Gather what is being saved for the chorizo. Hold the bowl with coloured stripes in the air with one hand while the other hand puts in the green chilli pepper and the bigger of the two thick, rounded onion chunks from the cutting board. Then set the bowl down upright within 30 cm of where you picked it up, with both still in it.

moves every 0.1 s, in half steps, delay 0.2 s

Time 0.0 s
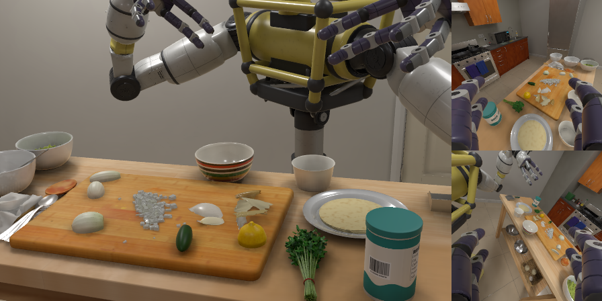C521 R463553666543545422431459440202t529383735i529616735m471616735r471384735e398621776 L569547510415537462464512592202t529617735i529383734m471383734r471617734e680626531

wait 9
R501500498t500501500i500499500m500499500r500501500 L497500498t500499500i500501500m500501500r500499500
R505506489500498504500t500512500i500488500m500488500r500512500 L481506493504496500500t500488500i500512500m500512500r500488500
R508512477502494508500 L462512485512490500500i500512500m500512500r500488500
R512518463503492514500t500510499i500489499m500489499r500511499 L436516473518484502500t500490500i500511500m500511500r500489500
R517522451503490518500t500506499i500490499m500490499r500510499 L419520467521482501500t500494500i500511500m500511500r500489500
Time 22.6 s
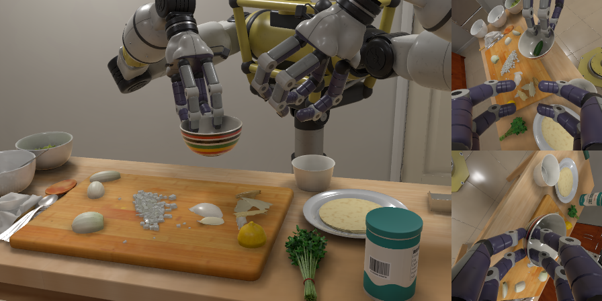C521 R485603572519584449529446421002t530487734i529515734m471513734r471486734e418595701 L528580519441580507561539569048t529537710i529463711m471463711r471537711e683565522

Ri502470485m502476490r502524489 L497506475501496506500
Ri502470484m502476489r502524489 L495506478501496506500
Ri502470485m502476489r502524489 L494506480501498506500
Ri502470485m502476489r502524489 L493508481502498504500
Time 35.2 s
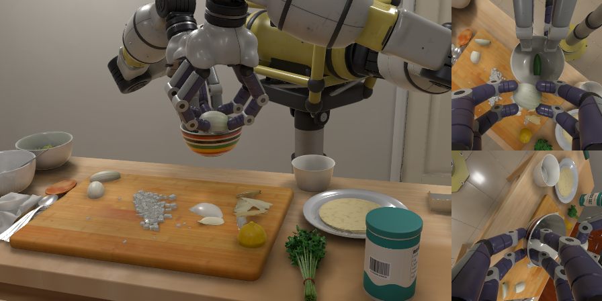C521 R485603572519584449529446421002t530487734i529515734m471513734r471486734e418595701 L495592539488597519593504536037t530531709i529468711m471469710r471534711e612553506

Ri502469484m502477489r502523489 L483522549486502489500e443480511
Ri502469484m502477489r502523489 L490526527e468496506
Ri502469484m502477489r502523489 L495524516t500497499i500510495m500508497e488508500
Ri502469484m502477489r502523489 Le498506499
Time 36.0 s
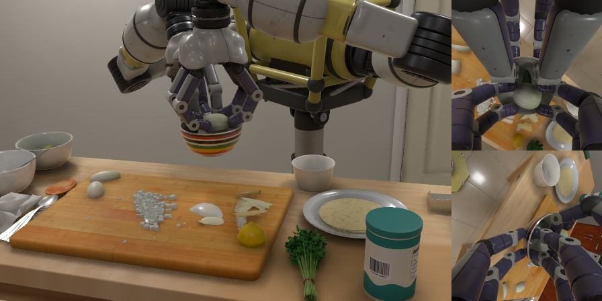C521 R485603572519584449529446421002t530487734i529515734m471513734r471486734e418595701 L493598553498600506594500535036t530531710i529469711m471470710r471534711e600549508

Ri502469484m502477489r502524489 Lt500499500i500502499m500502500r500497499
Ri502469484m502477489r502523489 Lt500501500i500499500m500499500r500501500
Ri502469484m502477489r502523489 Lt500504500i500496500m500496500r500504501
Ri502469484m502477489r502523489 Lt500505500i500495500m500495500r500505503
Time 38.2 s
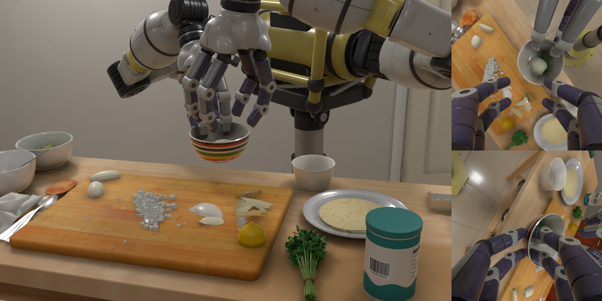C521 R492612581515583447524445420002t530487734i529515734m471514735r471487734e416602706 L502586538480598506576511564079t529552735i529447735m471447735r471553735e624551506

R506546509i502468483m502475488r502523490e503532509 L545474448503470514500
R501530503i502468483m502475488r502523490 L547474449504470512500
R501518503i502468483m502475488r502523490 L546474451504468512500
R500514500i502468483m502475488r502523490 L545474453503470514500
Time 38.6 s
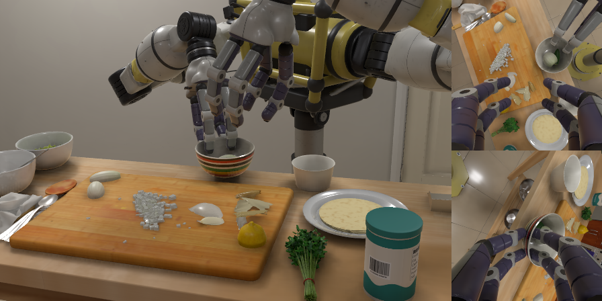C521 R493623584515584447523445420002t530487734i529515734m471514735r471486734e416609709 L513579525467594503555517582079t529552735i529447735m471447734r471553734e642555508

R500514500i502468484m502475489r502523490 L543474452501472513500
Ri502468484m502475489r502523490 L539478458501476510500
Ri502469484m502476489r502523490 L527484472503482507500
Ri502468484m502476489r502523490 L511492486501490503500
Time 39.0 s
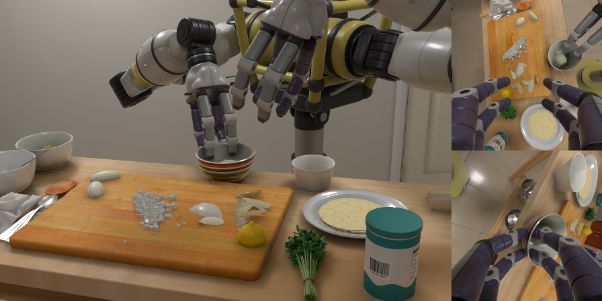C521 R494625584515584447524445420002t530487734i529515734m471513735r471486734e416611709 L521574516459591497537519591079t529552735i529447735m471447734r471553734e655559510

Ri502468484m502476489r502523490
Ri502468484m502476489r502523490
Ri502468484m502476489r502523490
R500502500500500500500t499515493i502477489m502483492r502516493
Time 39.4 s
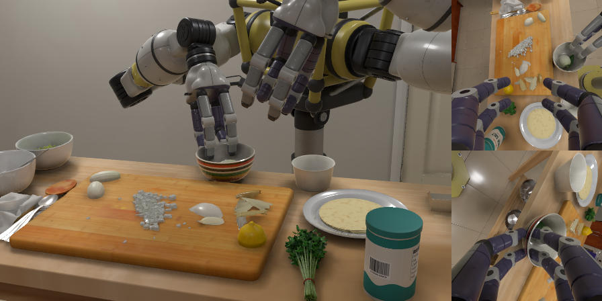C521 R493625584515584447523445420002t530487734i529515734m471513735r471486735e416611709 L522573514458591496533519593079t529552735i529447735m471447734r471553734e657559511

Rt500504498i501493497m501495498r501505498
Rt500499500i500501500m500501500r500499500 L500500500
Rt500497500i500503500m500503500r500497500
Rt500495500i500504500m500506500r500494500
Rt500480500i500518500m500519499r500481500
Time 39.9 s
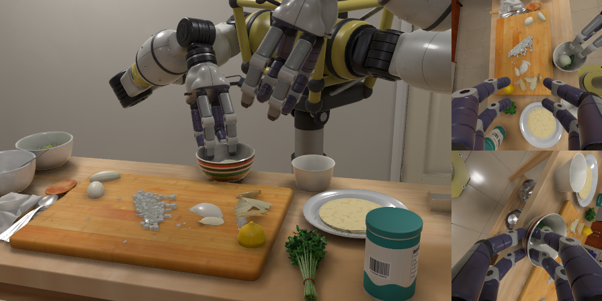C521 R493625584515584448523445420006t530486734i529518735m471516735r471485735e416610709 L522573514458591496533519592079t529552735i529447735m471447734r471553734e657559511

Rt500471500i500533499m500530499r500471500
Rt500469501i500534500m500532500r500468500
Ri500520500m500521500r500479500
Rt500491500i500507500
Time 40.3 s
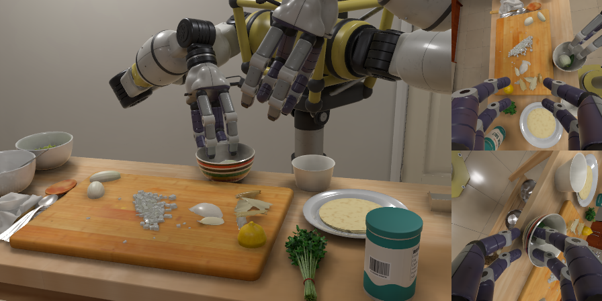C521 R493626584515584447523445420054t530461734i529540734m471538734r471463735e416611709 L522573514458591496533519592079t529552735i529447735m471447734r471553734e657559511

hold
hold
R499496502
R497478508
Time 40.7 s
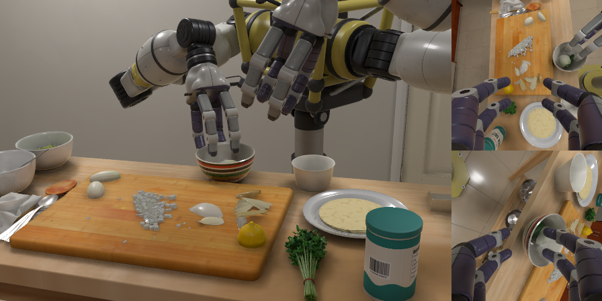C521 R493626584515584447523445420080t530447734i529553734m471553735r471448735e416611709 L522573514458591496533519592079t529552735i529447735m471447734r471553734e657559511

R495458516
R492436528503502499500e493468496
R489422540504504500500
R487420553506510502500
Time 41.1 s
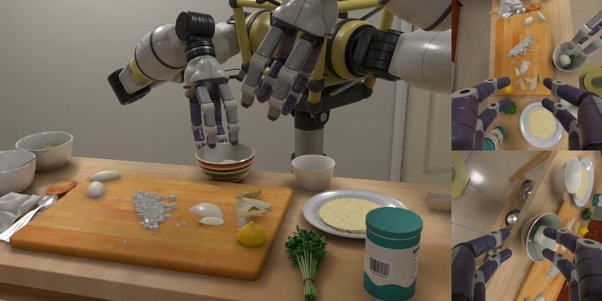C521 R492617587515584447523445420080t530447734i529553734m471553735r471447735e415606710 L522573514458591496533519592079t529552735i529447735m471447734r471553734e657559511

R482422565511514502500
R481424571512516503500
R481430566512514503500
R484442554511512502500e483412515
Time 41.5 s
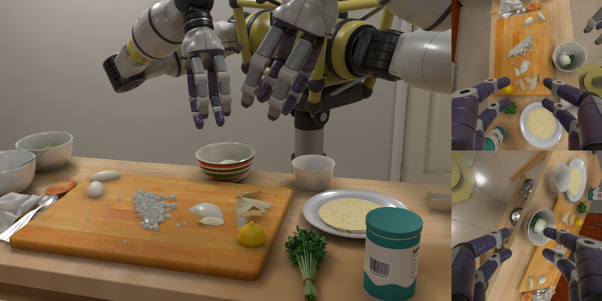C521 R488600601509586450515449415081t530447734i529553734m471553735r471447735e411593711 L522573514458591496533519592079t529552735i529447735m471447734r471553734e657559511

R489456540511510502500e477400528 Le500500500
R493476522e485432519
Le502496501
hold
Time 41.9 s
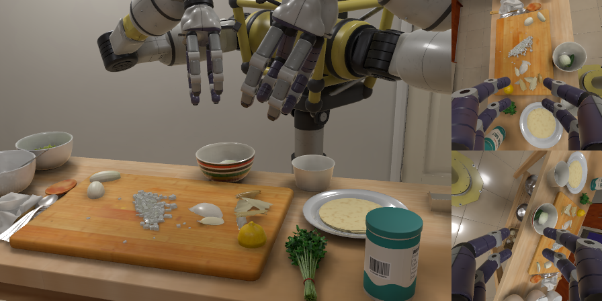C521 R486591610504589454510454412081t530447734i529553734m471553735r471447735e407576716 L523573514458591496533519592079t529552735i529447735m471447734r471553734e657560511

R501498498501500498500
R502502501
hold
hold
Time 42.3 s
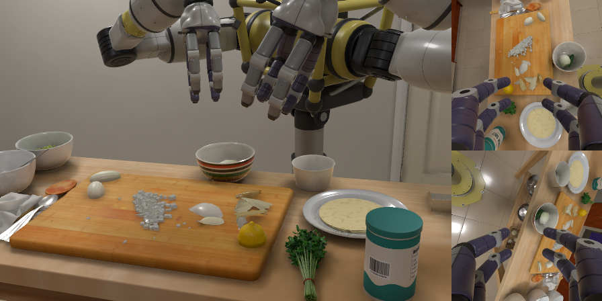C521 R486591610505589455510454412081t530447734i529553734m471553735r471447735e406576716 L522573514458591496533519592079t529552735i529447735m471447734r471553734e657559511

hold
hold
hold
hold
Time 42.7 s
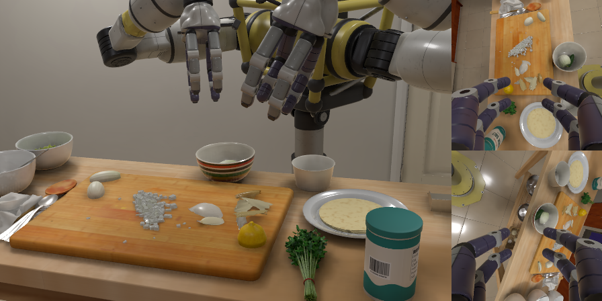C521 R486591610505589455510455411081t530447734i529553734m471553735r471447735e407576716 L522573514458591496533519592079t529552735i529447735m471447734r471553734e657559511

hold
hold
hold
hold
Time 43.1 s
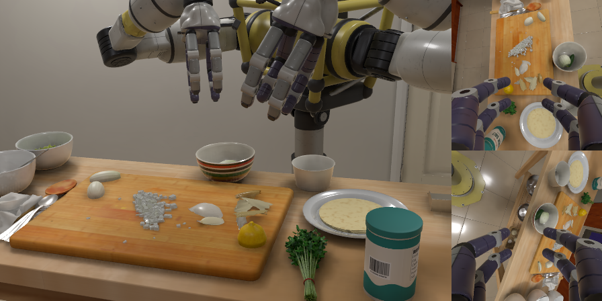C521 R486591610505589455510454411081t530447734i529553734m471553735r471447735e407576716 L522573514458591496533519592079t529552735i529447735m471447734r471553734e657559511

hold
hold
hold
hold
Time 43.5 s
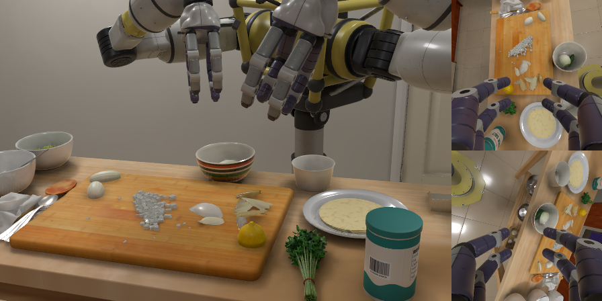C521 R486591610505589455510454411081t530447734i529553734m471553735r471447735e407576716 L522573514458591496533519592079t529552735i529447735m471447734r471553734e657559511

done
